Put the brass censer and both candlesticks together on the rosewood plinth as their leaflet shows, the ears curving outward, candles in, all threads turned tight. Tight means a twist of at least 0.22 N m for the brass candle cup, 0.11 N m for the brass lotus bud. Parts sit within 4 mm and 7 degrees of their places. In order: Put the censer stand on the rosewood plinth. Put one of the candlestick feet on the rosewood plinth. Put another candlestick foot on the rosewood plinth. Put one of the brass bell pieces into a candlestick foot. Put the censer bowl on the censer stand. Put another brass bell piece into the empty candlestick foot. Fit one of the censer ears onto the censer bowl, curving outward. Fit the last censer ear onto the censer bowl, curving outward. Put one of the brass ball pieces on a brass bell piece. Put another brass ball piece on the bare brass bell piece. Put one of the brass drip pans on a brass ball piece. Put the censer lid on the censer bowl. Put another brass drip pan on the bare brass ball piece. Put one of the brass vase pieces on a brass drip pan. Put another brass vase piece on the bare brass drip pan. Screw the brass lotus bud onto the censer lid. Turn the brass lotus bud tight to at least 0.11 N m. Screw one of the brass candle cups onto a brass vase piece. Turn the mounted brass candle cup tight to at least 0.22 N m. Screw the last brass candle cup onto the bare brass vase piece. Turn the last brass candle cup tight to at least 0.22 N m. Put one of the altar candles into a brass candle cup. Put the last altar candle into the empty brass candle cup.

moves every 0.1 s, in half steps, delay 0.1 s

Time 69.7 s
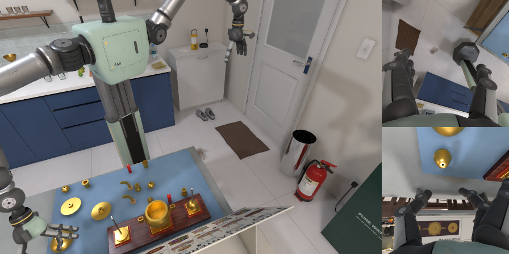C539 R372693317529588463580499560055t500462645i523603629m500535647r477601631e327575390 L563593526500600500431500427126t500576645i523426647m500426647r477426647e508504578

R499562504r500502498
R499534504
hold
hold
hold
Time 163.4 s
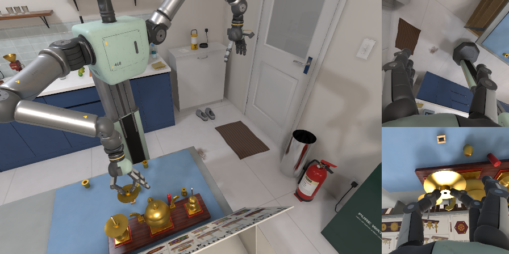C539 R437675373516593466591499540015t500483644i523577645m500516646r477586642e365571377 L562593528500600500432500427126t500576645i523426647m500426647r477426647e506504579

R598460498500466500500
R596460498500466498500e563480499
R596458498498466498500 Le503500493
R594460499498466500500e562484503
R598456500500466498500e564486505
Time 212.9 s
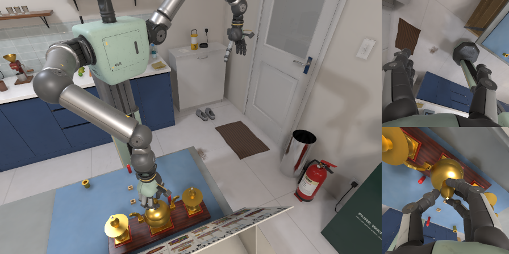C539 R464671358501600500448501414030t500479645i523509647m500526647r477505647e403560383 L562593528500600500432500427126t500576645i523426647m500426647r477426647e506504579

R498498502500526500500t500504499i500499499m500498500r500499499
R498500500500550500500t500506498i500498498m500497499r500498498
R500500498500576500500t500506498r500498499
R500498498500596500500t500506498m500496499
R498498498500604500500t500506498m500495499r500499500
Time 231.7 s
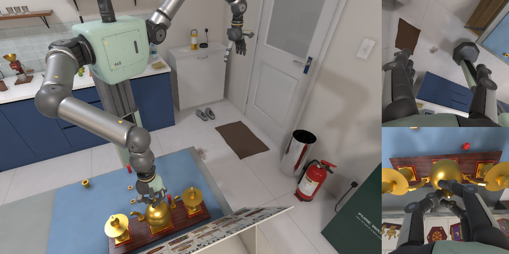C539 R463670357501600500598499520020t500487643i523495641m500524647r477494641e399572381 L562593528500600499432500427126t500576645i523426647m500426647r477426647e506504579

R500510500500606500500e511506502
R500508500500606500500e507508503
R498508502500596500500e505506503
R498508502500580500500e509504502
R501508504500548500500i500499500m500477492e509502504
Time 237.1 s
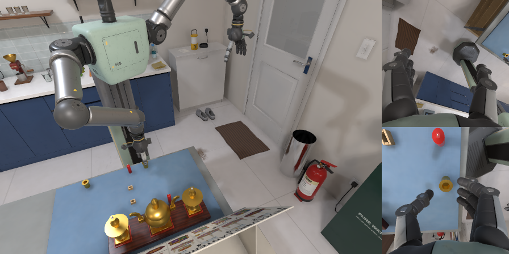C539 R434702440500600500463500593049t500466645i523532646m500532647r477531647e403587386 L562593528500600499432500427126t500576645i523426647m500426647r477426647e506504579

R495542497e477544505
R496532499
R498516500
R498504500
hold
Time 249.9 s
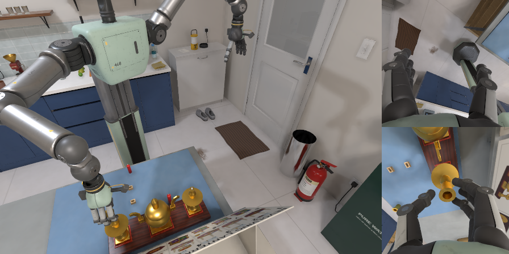C539 R426665343502600497534496406052t500467645i523527646m500537647r477529646e362572377 L562593528500600500432500427126t500576645i523426647m500426647r477426647e506504580

R494498499503398504500m500499500r500500501e516480497
R494496499501396504500t500502500m500498500e518468496
R496496499501396504500m500497500r500499500
R498498498501398504500m500497500
R498498498500398502500m500497500
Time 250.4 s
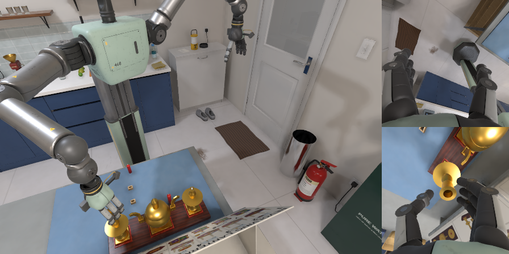C539 R425664342501600500597499474051t500467645i523531646m500536647r477531647e365567377 L562593528500600500432500427126t500576645i523426647m500426647r477426647e506504579

R497496496500398500500m500497500e512486498
R497498496500396500500m500496500
R500498498498396500500m500497500
R500498500500396500500
R502498500500394500500e516484499
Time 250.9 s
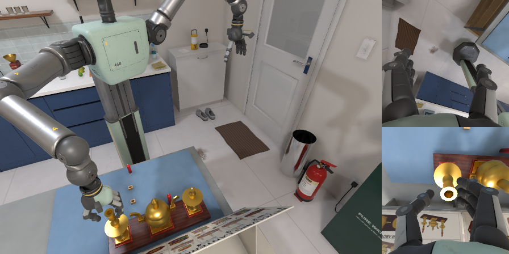C539 R425664341501600500577500564047t500467645i523531646m500531647r477531647e366564377 L562593528500600500432500427126t500576645i523426647m500426647r477426647e506504579

R502498500500396500500
R502498500498396500500
R500498500500396500500
R502496502500394500500
R502498502500398500500
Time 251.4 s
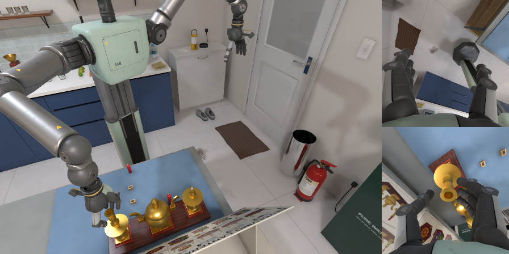C539 R426664341501600500499500600046t500467645i523531646m500531647r477531647e368561377 L562593528500600500432500427126t500576645i523426647m500426647r477426647e506504580

R501498504500404500500
R498498502500438500500
hold
hold
hold
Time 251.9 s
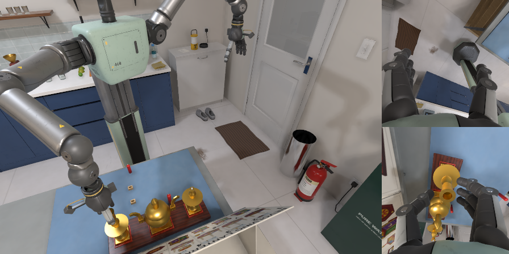C539 R427664341500600500438500579046t500467645i523531646m500531647r477531647e370559377 L562593528500600500432500427126t500576645i523426647m500426647r477426647e506504580

R503500505498456500500t500503500i500497500m500496500r500496500
R508500509498412500500t500505500i500495500m500495500r500495500e506506499
R506498509500398500500m500495500r500495500e504508499
R499500506500396500500t500505500i500495500m500495500r500495500e502506500
R499498506500396500500t500505500i500495500m500495500r500495500
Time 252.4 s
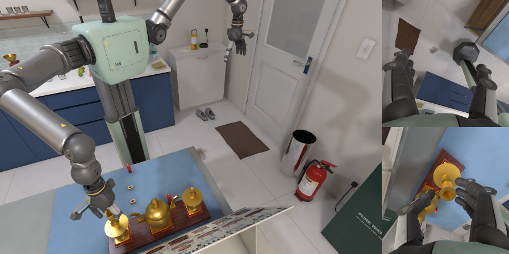C539 R428664342500600500405501530038t500471645i523526646m500527647r477527647e370559377 L562593528500600500432500427126t500576645i523426647m500426647r477426647e506504579

R499498504500394500500t500505500i500495500m500499500r500495500e504502499
R499498504500396500500t500505500i500495500r500495500
R497498505500400500500t500505500i500495500m500500499r500495500
R497498505500408500500t500505500i500495500r500495500
R497498505500424500500t500505500i500495500r500495500
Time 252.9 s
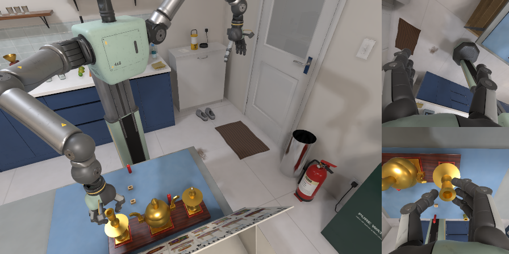C539 R428664343501600500415501447032t500477645i523520646m500527647r477520647e370558377 L562593528500600500432500427126t500576645i523426647m500426647r477426647e507504580

R497498505500456500500t500505500i500495500r500495500
Rt500505500i500495500r500495500
R498498502500502500500t500499500i500495500r500495500
Ri500495500m500499500r500495500
R498498500i500495500r500495500
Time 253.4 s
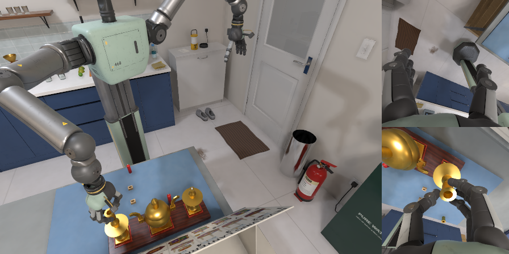C539 R428664343501600500438500421029t500481645i523512647m500528647r477512647e370557377 L562593528500600500432500427126t500576645i523426647m500426647r477426647e506504580

R498498500500502500500i500495500r500495500
R498498502500504500500i500495500r500495500
Rt500501500i500500499r500499500
R498498502500502500500t500505498i500499499m500497499r500498499
R498498502500506500500t500507498i500499499m500496499r500498498
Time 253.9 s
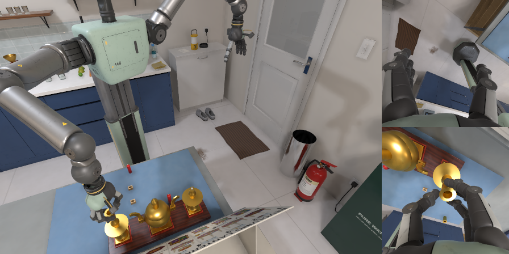C539 R428664343501600500437500422030t500480645i523507646m500527647r477507647e370557377 L562593528500600500432500427126t500576645i523426647m500426647r477426647e506504580

R498498500500526500500t500505499i500499500m500497500
R500498500500550500500t500505499m500496500
R500498500500578500500t500506498i500499500m500495499r500499500
R500498498500598500500t500507498i500498499
R499498496500604500500
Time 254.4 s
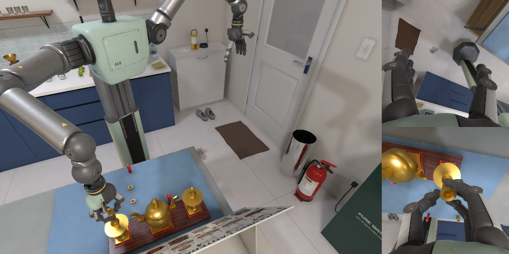C539 R428664343500600500409501458027t500482645i523506646m500527647r477506646e370560377 L562593528500600500432500427126t500576645i523426647m500426647r477426647e506504580

R497498496500606500500i500497499m500494499r500498500
R496498499498610500500e500510498
R496498499500608500500t500507497m500492498r500498499
R496498499500606500500t500509497e504510497
R494498499500608500500t500507498i500499500m500493499r500500499
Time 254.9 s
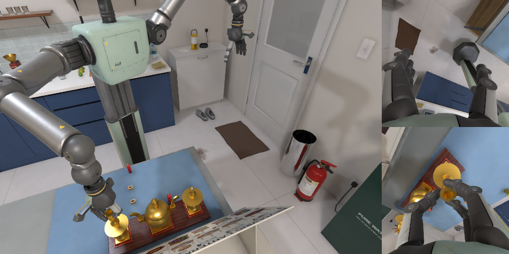C539 R428664342501600500411500545027t500483645i523505645m500527647r477505646e369563377 L562593528500600500432500427126t500576645i523426647m500426647r477426647e506504580

R494496501500608500500r500501501
R494496501500608500500t500507497m500493498
R494498501500606500500
R495498503500608500500e502512500
R495498505500606500500
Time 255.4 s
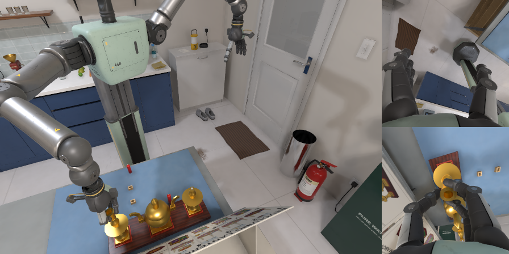C539 R427665341501600500500500600027t500483645i523505646m500527647r477505646e367567377 L562593528500600500432500427126t500576645i523426647m500426647r477426647e506504580

R495498505500606500500e504496499
R497496505500608500500
R497496505500606500500i500498499r500497499e504500499
R497496507500606500500t500508497m500492498r500497498e504496499
R500496508500608500500t500509497i500497498m500491498r500497498
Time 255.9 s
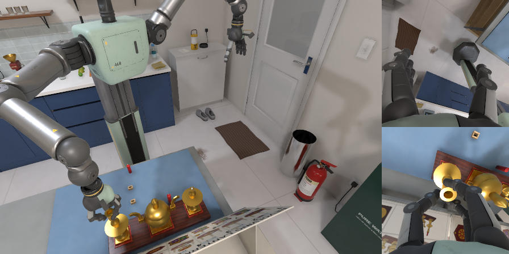C539 R426665341500600500584499555027t500483644i523505646m500527647r477505646e366567377 L562593528500600500432500427126t500576645i523426647m500426647r477426647e506504580

R500496508500610500500e504506499
R497496507500608500500t500510497e504500499
R499496506498606500500i500498500e506498499
R501496506498606500500
R503496505500606500500e508500500
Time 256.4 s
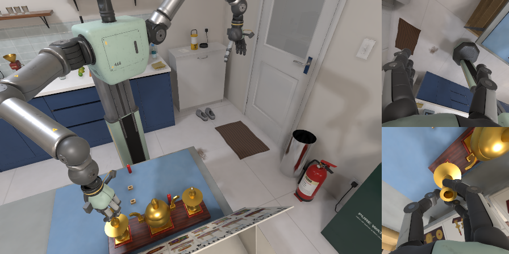C539 R426665343500600500591500459026t500483645i523504645m500527647r477503645e365568377 L562593528500600500432500427126t500576645i523426647m500426647r477426647e506504580

R501496506500608500500t500508497i500499499r500501500e510494498
R503496504500608500500t500509496i500498499m500490498r500500501
R503496504500606498500t500508497i500499499m500491498
R503496504498596500500t500509496m500490497
R500496502498576500500r500499499e508506498
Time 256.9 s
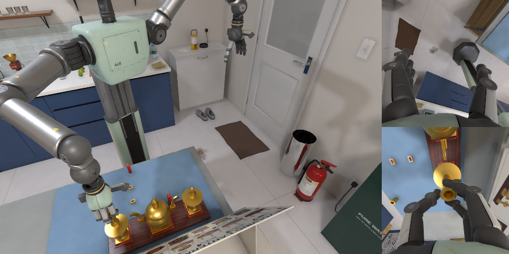C539 R427665343501600501524500403026t500483645i523504645m500527647r477504646e365569377 L562593528500600500432500427126t500576645i523426647m500426647r477426647e506504579

R500496502500546500500t500506498i500499500m500491498r500501500
Ri500500501
Ri500499500m500492498
hold
Rt500505498i500500499m500494498
Rt500502500i500501500m500498500
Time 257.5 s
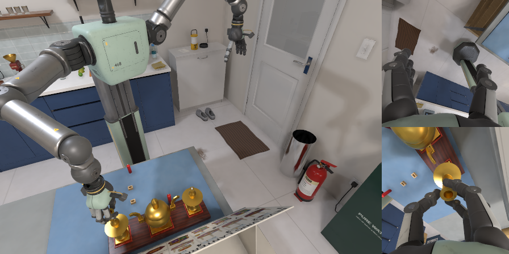C539 R427665343500600501488501401028t500482645i523504645m500528647r477504646e366570377 L562593528500600500432500427126t500576645i523426647m500426647r477426647e506504579

Rt500499500m500501500
R498496500500498500500r500501500
Rt500499500i500501501m500501500r500502500
R498498502500498500500i500502501m500501500r500502500
Rt500497499i500504500m500503500r500504500
R498498502500496500500t500493499i500511500m500506500r500511500
R498498500500492500500t500490500i500520500m500509500r500520500
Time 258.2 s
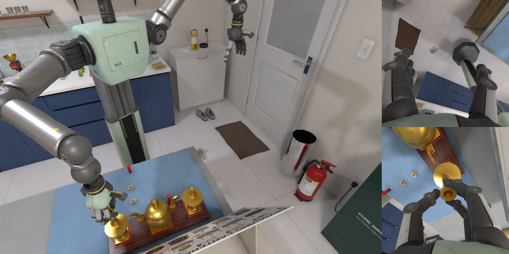C539 R427664343500600501490501401033t500480645i523507646m500530647r477507646e366569377 L562593528500600500432500427126t500576645i523426647m500426647r477426647e506504579

R496498501500474500500t500489500i500528499m500511500r500522500
R496498501498450498500t500491500i500519500m500509499r500519500
R494498501498422498500i500509501m500505500r500510501
R494498499500402500500t500497500i500501501m500501500r500503501e506486501
R494498499500396500500m500499500
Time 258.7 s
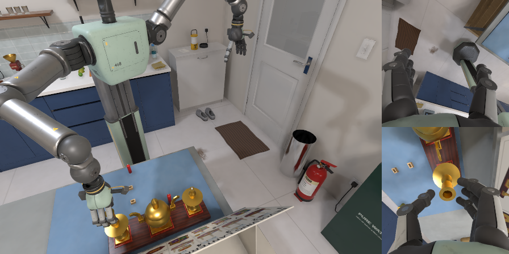C539 R426664343501600500535499406056t500468645i523532646m500542647r477532646e365568377 L562593528500600500432500427126t500576645i523426647m500426647r477426647e506504579

R496498499500392500500m500498500
R494500499500394500500m500497500
R495498497500392500500m500497500e510486500
R495498497500392500500m500497500
R497498496500392500500m500497500
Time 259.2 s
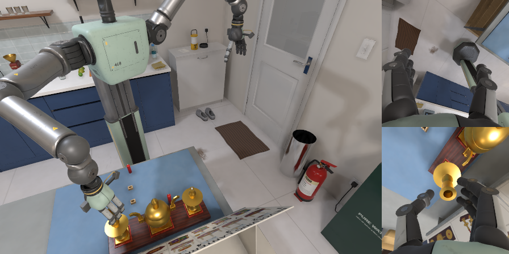C539 R425664342501600500598499479054t500467645i523531647m500539647r477531647e366564377 L562593528500600500432500427126t500576645i523426647m500426647r477426647e506504580

R499498496498392500500m500497500e514482499
R500498498498392500500m500496500
R500496498500392500500
R500498500500392500500m500496500
R502498498500394500500
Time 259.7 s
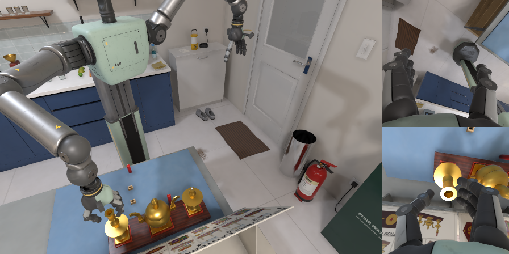C539 R425664341501600500569499572050t500467645i523531647m500535647r477531647e368560377 L562593528500600500432500427126t500576645i523426647m500426647r477426647e506504579

R502498500500394500500m500497500
R502498502498392500500e510502500
R502498502498392500500
R500498502500392500500e506504499
R500498502500400500500
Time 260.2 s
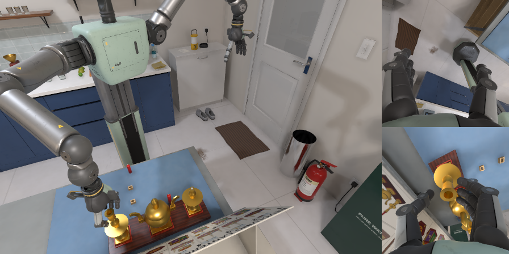C539 R426664340501600500477500597047t500467645i523531647m500532647r477531647e369559377 L562593528500600500432500427126t500576645i523426647m500426647r477426647e506504580

R498500502500436500500
R500498502500478500500
hold
hold
R501500506498456500500t500502500i500498500m500498500r500498500e508506500
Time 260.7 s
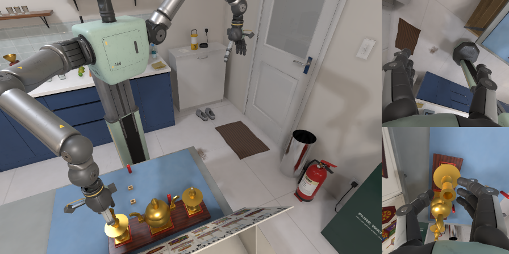C539 R427664341501600500442500582047t500467645i523531647m500532647r477531647e370559377 L562593528500600500432500427126t500576645i523426647m500426647r477426647e506504580

R506500509500412500500t500505500i500495500m500495500r500495500e506508499
R504500509500396500500m500495500r500495500
R501498506500392500500t500505500i500495500m500495500r500495500e510498500
R499498506500392500500t500505500i500495500m500495500r500495500
R499498506500392500500t500505500i500495500m500499500r500495500e502504500
